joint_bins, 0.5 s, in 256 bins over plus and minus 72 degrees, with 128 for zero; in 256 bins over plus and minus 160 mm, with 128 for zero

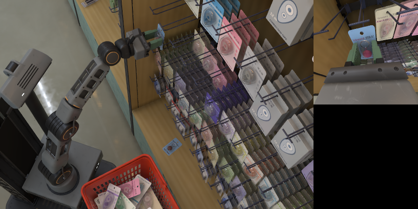R joints -64 15 43 150 -41 27, 358 475 790, 71 70 -8, 70 -71 -3, 31. Torso joints 123. Camera 621 -340 1949, -13 43 -89, 94 33 2

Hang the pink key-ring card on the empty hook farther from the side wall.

129 132 123 131 127 126 71 128
